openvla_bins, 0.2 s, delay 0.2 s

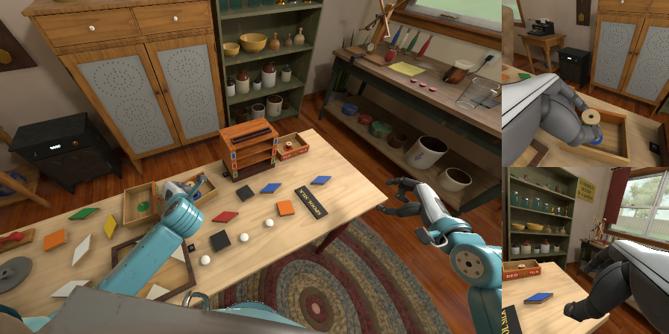R 368 77 522, -35 4 94, 48 -85 21, 41, tips 15 8 124, 15 85 125, 6 43 74. L -203 64 630, 21 -4 98, 95 24 -20, 13, tips 16 -25 124, 15 -62 125, 7 -45 63. Base. Camera 651, 0 -64 -76

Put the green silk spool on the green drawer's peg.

128 128 128 128 128 128 110 128 128 128 128 128 128 128 128 128 85 134 133 128 97 93 0 128 128 128 128 128 128 128 128 128 128 128 128
